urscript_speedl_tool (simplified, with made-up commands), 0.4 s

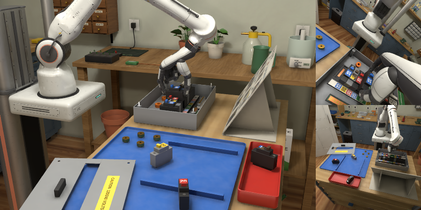R 63 496 1438, 7 100 1, -94 6 35, 46, tips 22 21 177, 20 111 178, 9 64 89, -14 61 79, -31 59 72. Base. Camera 599, -1 36 93, 100 2 0

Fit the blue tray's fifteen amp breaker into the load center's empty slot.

speedl(in_tool([-0.001, 0.001, 0.012, 0.01, 0.02, 0.00]), a=5)
rq_move(198)
set_thumb([0.000, -0.003, 0.000])
set_index([0.001, 0.005, 0.002])
set_middle([0.000, 0.000, 0.000])
set_ring([0.000, 0.000, 0.000])
set_little([0.000, 0.000, 0.000])
set_base([0.000, 0.000, 0.000])
